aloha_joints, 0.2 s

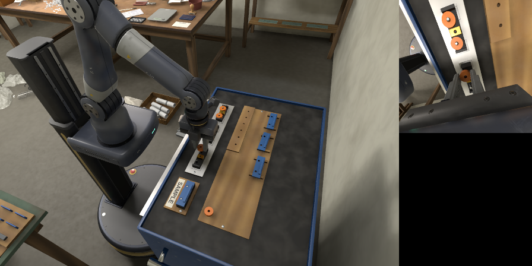R joints 2 24 99 0 57 87, 450 -14 45, 0 0 -100, 100 1 0, 24. Torso joints 541. Base. Camera 679 -470 678, -30 60 -74, 92 38 -7
[0.039, 0.425, 1.719, 0.003, 0.994, 1.524, 0.22, 0.541, 0.000, 0.000, 0.000]

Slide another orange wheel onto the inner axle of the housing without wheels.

[0.040, 0.434, 1.725, 0.003, 0.980, 1.524, 0.12, 0.541, 0.000, 0.000, 0.000]
